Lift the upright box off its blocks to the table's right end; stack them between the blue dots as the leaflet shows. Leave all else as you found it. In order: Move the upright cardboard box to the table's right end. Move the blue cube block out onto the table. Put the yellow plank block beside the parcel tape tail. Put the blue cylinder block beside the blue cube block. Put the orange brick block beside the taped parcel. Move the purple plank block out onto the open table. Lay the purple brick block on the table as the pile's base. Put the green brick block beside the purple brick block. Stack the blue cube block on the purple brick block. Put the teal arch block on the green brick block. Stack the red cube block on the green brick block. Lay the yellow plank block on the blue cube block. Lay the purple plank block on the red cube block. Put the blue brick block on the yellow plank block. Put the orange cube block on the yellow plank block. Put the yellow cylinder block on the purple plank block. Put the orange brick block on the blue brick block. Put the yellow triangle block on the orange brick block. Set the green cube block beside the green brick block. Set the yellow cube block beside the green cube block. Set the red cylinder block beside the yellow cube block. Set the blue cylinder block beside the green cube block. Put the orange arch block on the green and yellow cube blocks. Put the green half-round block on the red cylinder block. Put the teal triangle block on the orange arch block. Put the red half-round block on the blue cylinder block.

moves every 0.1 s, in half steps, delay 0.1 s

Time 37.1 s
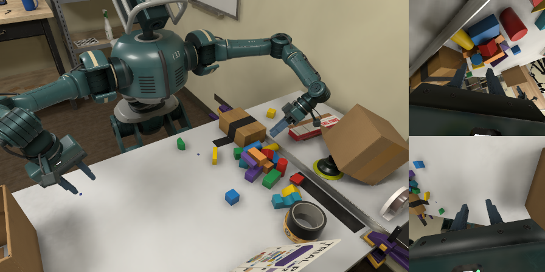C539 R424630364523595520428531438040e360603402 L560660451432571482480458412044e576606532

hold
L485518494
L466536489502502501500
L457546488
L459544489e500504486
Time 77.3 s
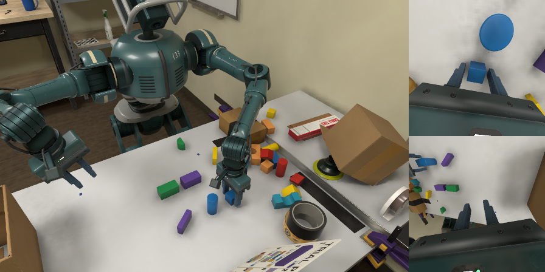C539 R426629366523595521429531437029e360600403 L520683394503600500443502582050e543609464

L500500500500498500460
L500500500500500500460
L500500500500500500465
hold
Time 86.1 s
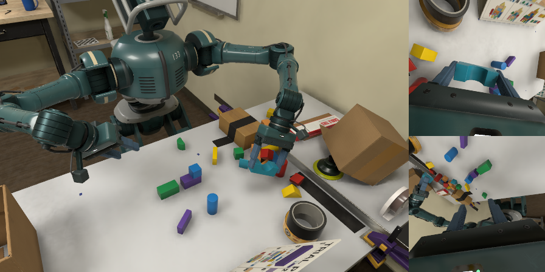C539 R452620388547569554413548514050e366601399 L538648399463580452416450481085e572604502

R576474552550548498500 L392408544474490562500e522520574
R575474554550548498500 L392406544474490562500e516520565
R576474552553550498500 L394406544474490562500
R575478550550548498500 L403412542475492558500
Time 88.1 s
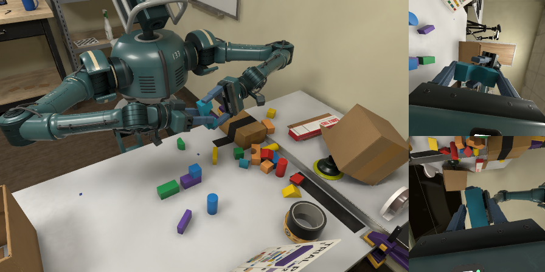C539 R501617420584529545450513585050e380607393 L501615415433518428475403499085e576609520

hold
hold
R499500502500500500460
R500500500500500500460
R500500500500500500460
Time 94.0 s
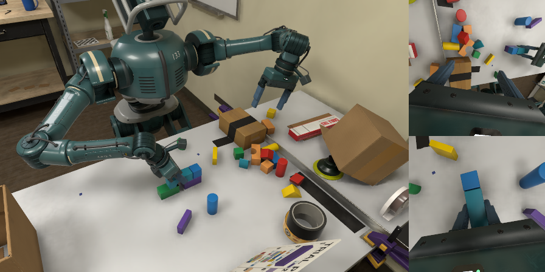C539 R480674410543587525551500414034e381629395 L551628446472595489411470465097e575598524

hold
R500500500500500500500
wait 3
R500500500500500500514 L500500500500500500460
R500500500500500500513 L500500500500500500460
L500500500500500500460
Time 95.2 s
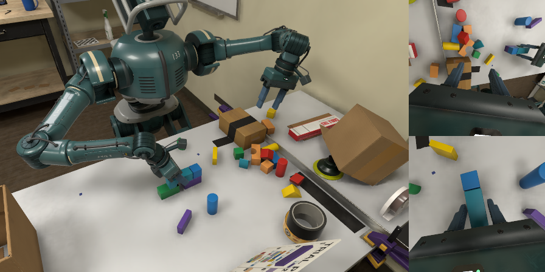C539 R480674410543587525551500414047e381629395 L551628446472595489411470465053e575598524

hold
R498494499 L500504500501504496500
R491476496 L497512501502514487500
R481452489502500501500 L493524500502524477500
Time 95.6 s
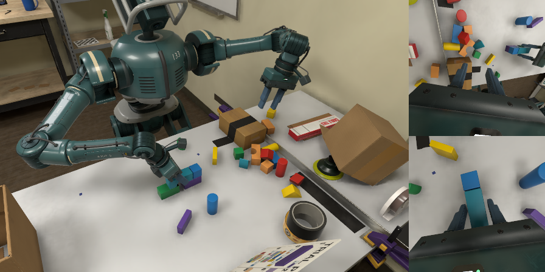C539 R479673410543587525551500414047e381629395 L551628446474596490410472467042e575598524

R472426481503504502500 L489534502502536465500
R458416469505516506500 L489542502502544458500
R438424450513538514500 L487544501503548453500
R422438434518554523500 L488544499503548451500
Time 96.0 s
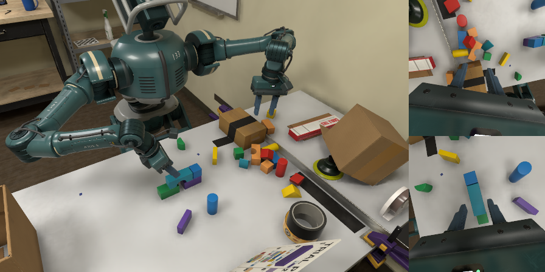C539 R472658405542588524544504410047e376623395 L549636446497600495400497492042e574597520

R415446426522562525500 L488542499503550451500e493490468
R415448426522564525500 L488542499503550453500e493492468
R413448425522564525500 L487540498503550453500e491492464
R413448425521562526500 L489542495503548453500
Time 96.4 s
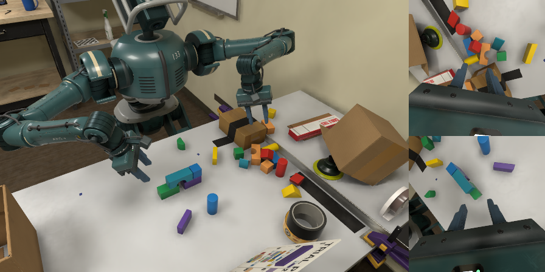C539 R452645388535591520493524403047e364615399 L546646446533594491412534532042e573595512

R413448425521564526500 L494550491502546455500
R414448428521564526500e490470508 L502554490501536464500
R417450430522562525500 L512550489500522478500
R426454439518554523500 L517536490501510491500
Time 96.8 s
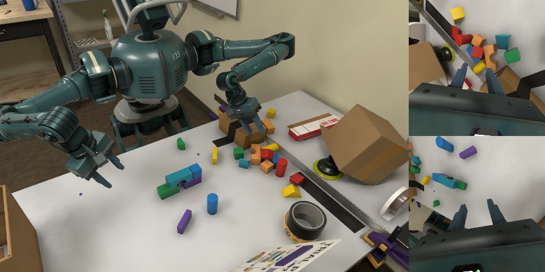C539 R434634373528594520447532421047e361609401 L546656444553583481435554553042e572598505

R444466451515540517500 L511520495
R464480468508526513500
R483492486503512507500
R495498497501504503500
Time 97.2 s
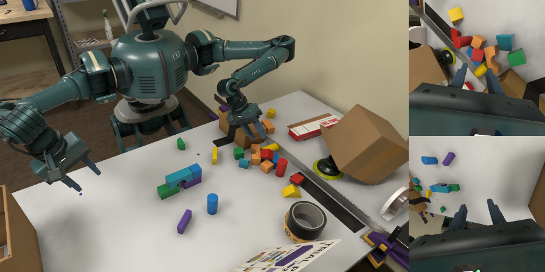C539 R426629366524595522429532437047e362607400 L547659444553582481436554554042e572599505

hold
hold
hold
L515520493498500499500
L527540485
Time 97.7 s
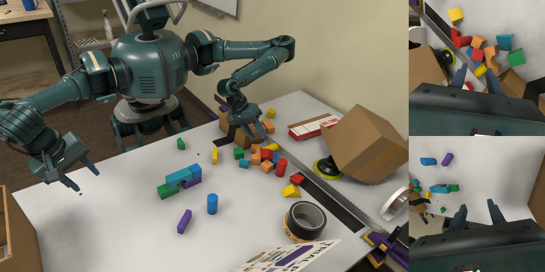C539 R426629366523595522429532437047e362607400 L547659443553582480436555554042e572599505

L533552484
L532550486
L527540489498500499500
L520530492
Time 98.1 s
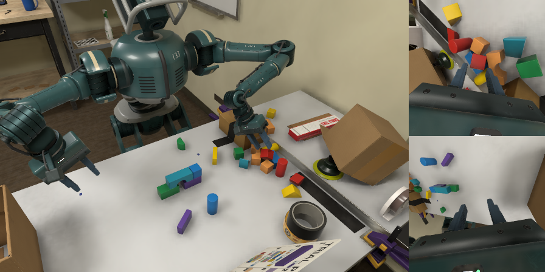C539 R426629366523595522429532437047e362607400 L554669440554582480436555554042e573604506

L511516495
hold
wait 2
R500500500500500500503 L500500500500500500460
L500500500500500500460
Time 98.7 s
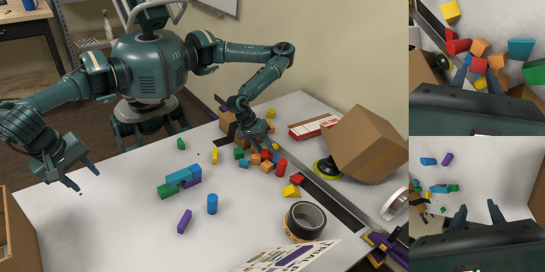C539 R426629366523595522429532437047e362607400 L556672439554581480436556553042e573606507

L500500500500500500460
hold
hold
hold
R512496508501500496500 L500488500
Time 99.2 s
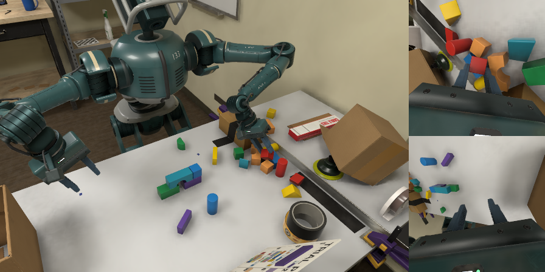C539 R426629366523595522429532437050e362607400 L556672439554581480436556553033e573606507

R531488522504500488500 L499470502502500501500
R558478540508500478500 L486446495497506508500e501470516
R579468557510498468500 L465424483490514518500e503466527
R594460568512498462500 L438414470480524532500e504470537
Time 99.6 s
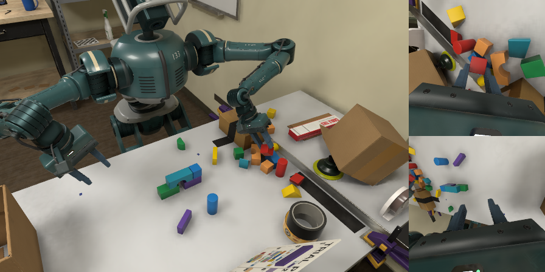C539 R434626371533591525433541438050e362608400 L554664439551583477436554554033e573603508

R600456574514498459500 L413416457474534545500e506482541
R601456575515500457500 L398418451469540552500e505492538
R601456575515500457500e507506497 L392416449467542555500
R601454572514498456500 L390414451467542558500
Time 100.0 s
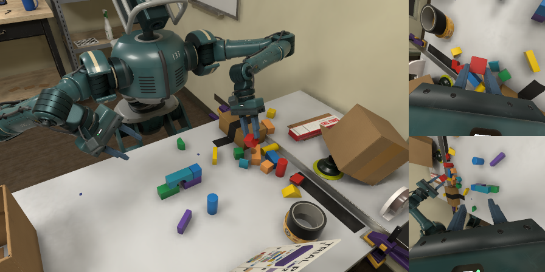C539 R457616389560572534451567444050e363610399 L533644429508586450434542562033e574599517

R601452572512498457500 L392412452467542558500
R599462571513498460500 L392410452467542558500
R594474565511500466500 L397410455467540555500
R580490553509500477500 L410420462471534548500
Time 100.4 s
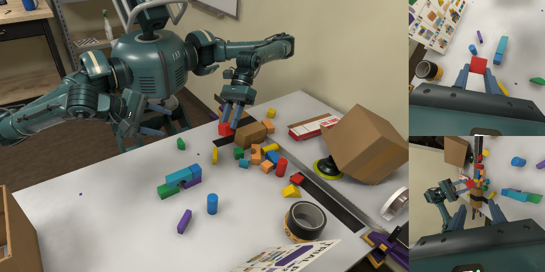C539 R475609402575553540470581449050e367612397 L514628420465570438438533572033e575601517

R560504537505500486500 L433440473478526536500
R537510521e519502494 L460464484487516523500e499516484
R516506509 L483484493e501506496
L497496498498502503500
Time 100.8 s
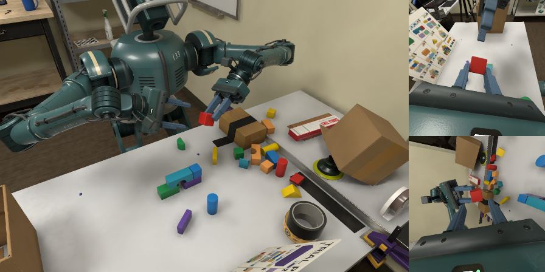C539 R486609408579545541477584451050e374614395 L501617416441551437443529577033e574606512

L498502499499500502500
hold
L500500500
R511506505
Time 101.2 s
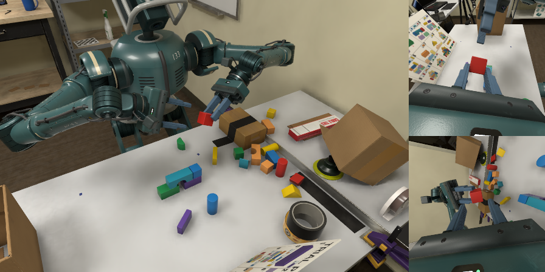C539 R486609408579545541477584451050e374614395 L501617415441550437443529577033e574606512

R530516516499498504500
R546524525
R551526525501498503500
R543526522
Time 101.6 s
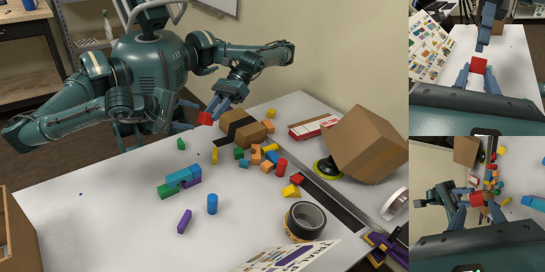C539 R494613413578547542476584451050e381614392 L501617415441550437443529577033e574606512

R534522518
R521514512
R509506504
hold
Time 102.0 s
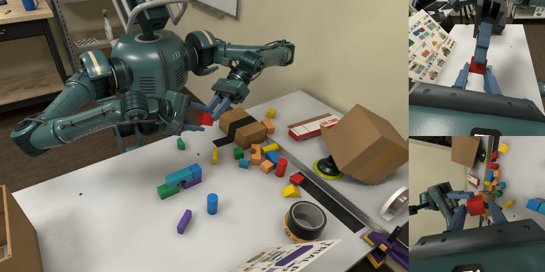C539 R499617415578547542476584451050e385615391 L501617415441550437443529577033e574606512

R500500500
hold
R500500500500500500460
R500500500500500500460
R500500500500500500460
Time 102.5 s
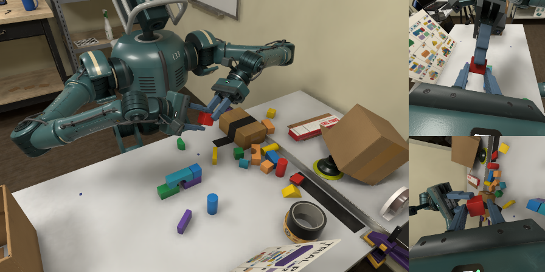C539 R499617415578547542476584451036e385615391 L501617415441550437443529577033e574606512

R500500500500500500464
hold
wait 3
L500500500500500500514
L500500500500500500512
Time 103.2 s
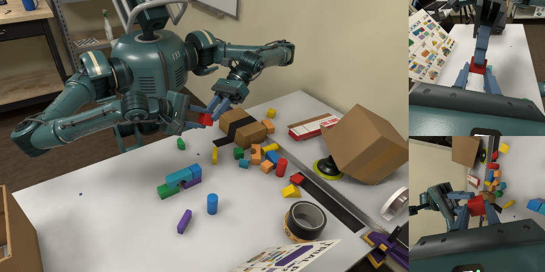C539 R499617415578547542476584451033e385615391 L501617415441551437443529577033e574606512

hold
hold
L508494510
L522482525
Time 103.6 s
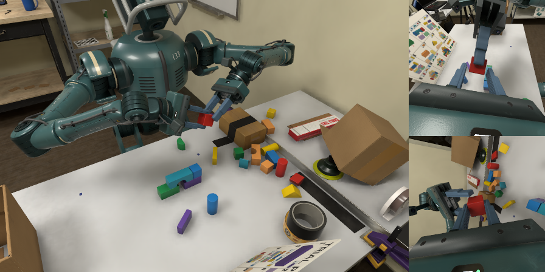C539 R499617415578547542476584451033e385615391 L501617415441551437443529577045e574606512

L540474540504496501500
L557472551512490504500
L564484549524478504500e504482564
L563506539539466507500e499474543
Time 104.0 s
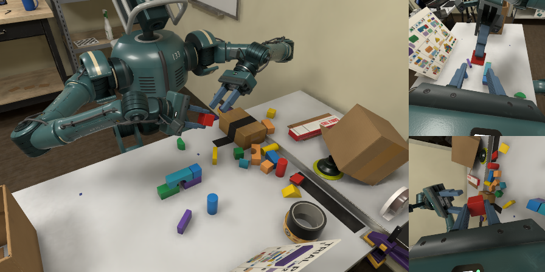C539 R499617415578547542476584451033e385615391 L511612424443553437439524575045e576605524

R494506498493494503500 L560522529549456510500e499478529
R483518496485484507500 L561528528551452511500e497480518
R471532492475472512500 L560528529551452511500e498482513
R457544488464462517500 L560528529551452511500e497480505
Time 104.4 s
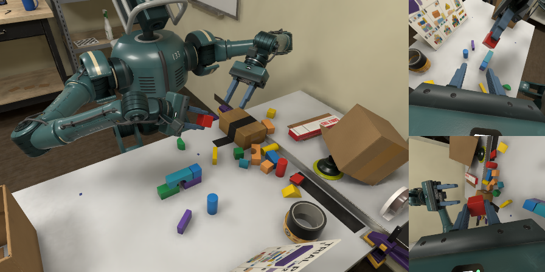C539 R497619415573552544477580444033e386615391 L524616431458570442417497556045e575600529

R448554484458454519500 L559528531551452511500
R445556481456450521500 L558526533549454510500
R446558480455448523500e515480496 L558526533551454511500
R445556477452448523500 L558526533551454511500
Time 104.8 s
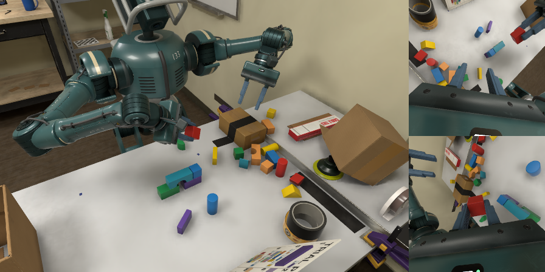C539 R488629412553571546489560421033e388614391 L534621437468584456406477524045e575598529

R444556476452450523500 L555524533551454511500
R444554476454450521500 L550522533548456509500
R445554474454450521500 L542518527541462507500
R448552474454450521500 L532514520530472506500
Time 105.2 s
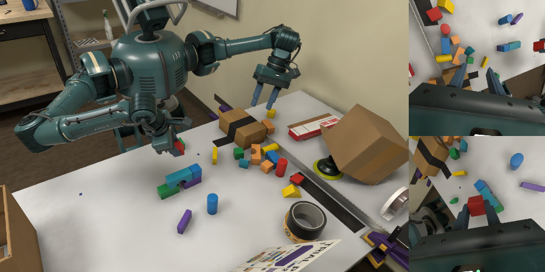C539 R475642406522593531519527405033e390610391 L547626444472594481408468478045e575597526

R451558473456452521500 L518508513519484504500
R455566474460456519500 L508504506
R465568481471466514500e490508500
R481560489484482509500
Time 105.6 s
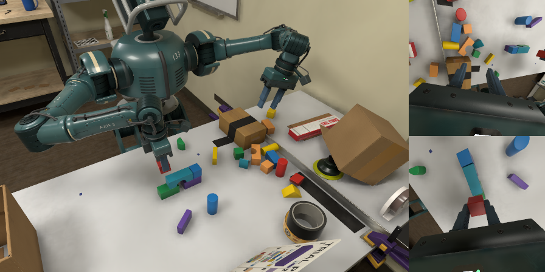C539 R466653401504600508545505411033e390611391 L551628447471595489412469465045e574596525

R493542495493494503500
hold
R500504500
R500498500500500500500
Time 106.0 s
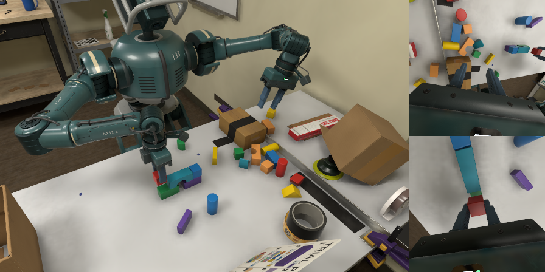C539 R463662400500600500552500415033e389613391 L551628446472595489411470465045e575596525

L500500500
R502510501
R501528503498500499500
R502540504
R503544502
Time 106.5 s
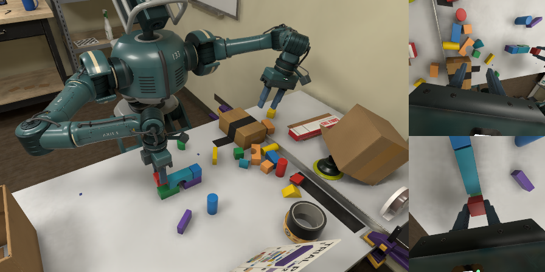C539 R463665400500600499552499415033e389615391 L551628446472595489411470465045e575596525

R503538502
R503526502
R503514502
hold
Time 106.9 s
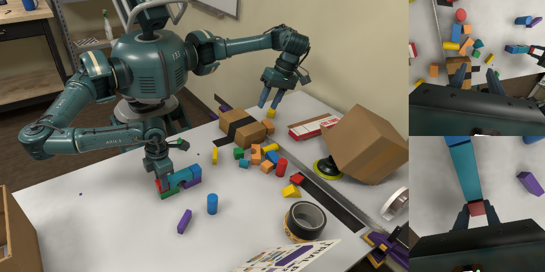C539 R464672401500600500552499415033e389618391 L551628446472595489411470465045e575596525

hold
R500500500
hold
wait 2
R500500500500500500515 L500500500500500500488
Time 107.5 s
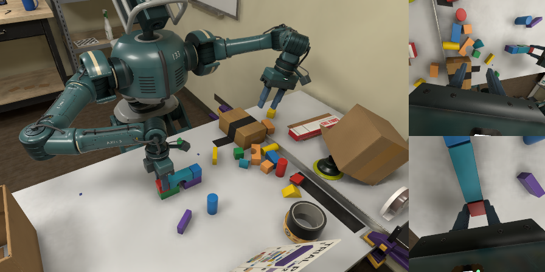C539 R464672401500600499552499415033e389618391 L551628447472595489411470465045e575596525

R500500500500500500513
hold
hold
R500492500 L493506500501502498500
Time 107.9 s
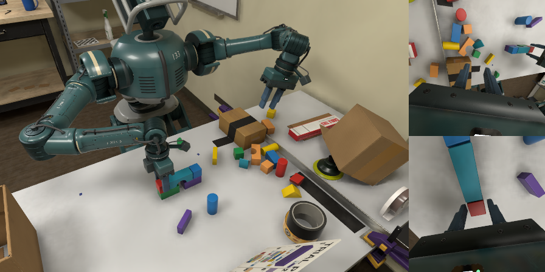C539 R464672401500600499552499415046e389618391 L551628447472595489411470465033e575596525

R502474501 L474518499501506496500
R498452499500504500500 L451534497502512490500
R488426492501512498500 L427550496501520484500
R473418479506526499500 L411562495504526481500
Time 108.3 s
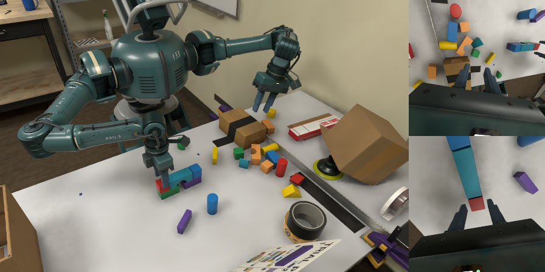C539 R463663400501600500549499413046e388614391 L541634446478597492407476473033e574596521

R454428461511546498500 L406568496504528481500
R439442448517560497500 L404568494505528479500e487492428
R432450443519566496500 L402566493504526481500e477490414
R433450442518568498500 L408568492502526480500
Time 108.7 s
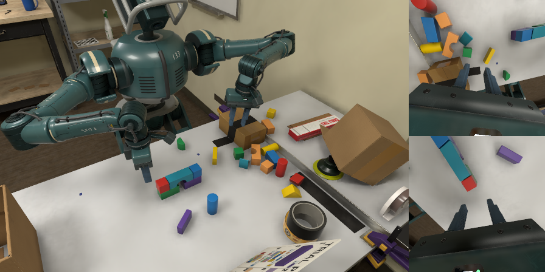C539 R452649390504599509512509401046e376610394 L521649445492600499401491492033e571595506

R435452443518568498500 L421574494503522482500
R436450441517568497500 L440572495502518487500
R434450440517568497500 L465560498502510494500
R436450441517566497500e461482522 L486544500
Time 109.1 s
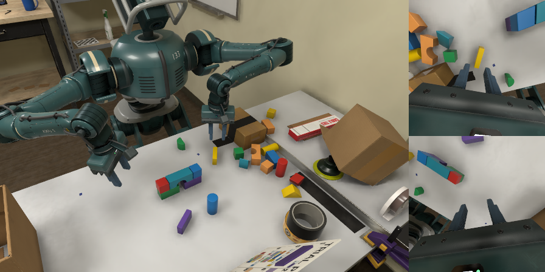C539 R440640380512598517470520407046e368608397 L508662444501600500400501504033e567597493

R438452445516564499500 L497522501
R445458450514556500500
R459468462511542498500
R475482476507528500500
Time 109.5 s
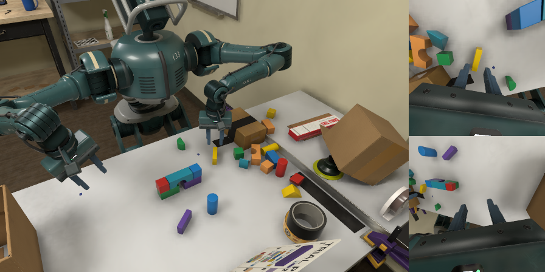C539 R427630368522595521433531433046e361605401 L508666444501600501400501505033e566600490

R488492489503514499500
hold
R500500500
hold
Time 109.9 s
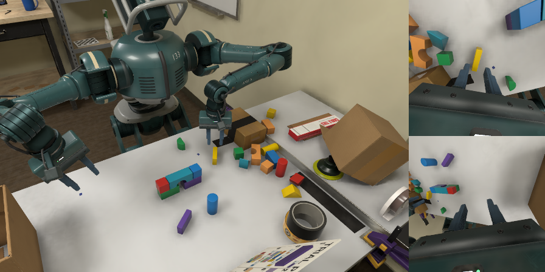C539 R426629366524595521429532438046e360605402 L508666444501600501400501505033e566600490

hold
L501528498500502500500
L502554497e498518492
L502566497501502498500e498524489
L501562498498502499500
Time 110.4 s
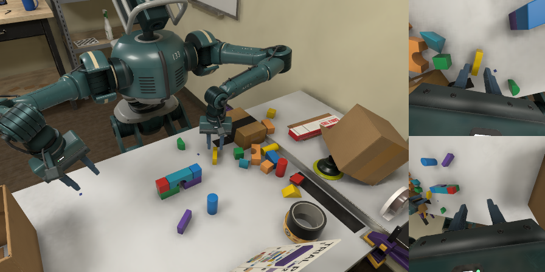C539 R426629366524595521429532437046e360605402 L508673443501600501400501506033e566603490

L500552500
L501538498
L501520498
L500508500
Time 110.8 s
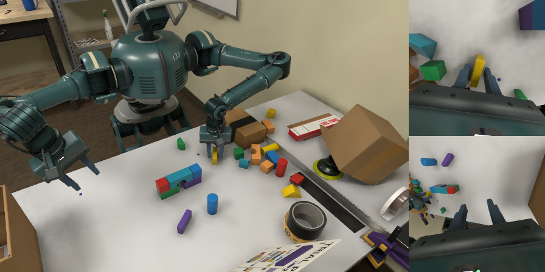C539 R426629366524595521429532437046e360605402 L508683443502600500400502506033e565608488

hold
hold
R500500500500500500538 L500500500500500500467
hold
hold
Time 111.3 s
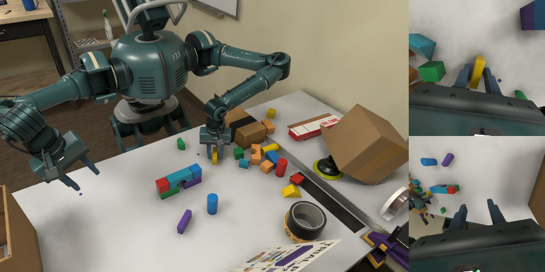C539 R426629366524595521429532437051e360605402 L508683443502600500400502506033e565609488

hold
hold
hold
R503498502500498500500 L500496500
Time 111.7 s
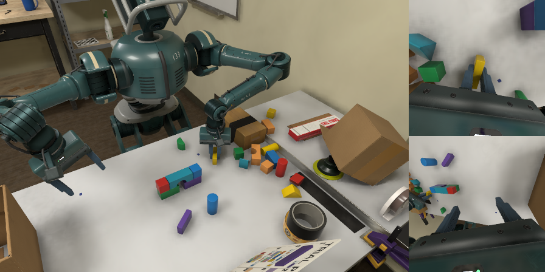C539 R426629366524595521429532437084e360605402 L508683443502600500400502506016e565609488

R519492511496488492500 L499478502
R542484524490476483500 L497456501502496501500
R566476541485462473500 L496424488496488509500
R585468554481450465500 L493398471491478520500
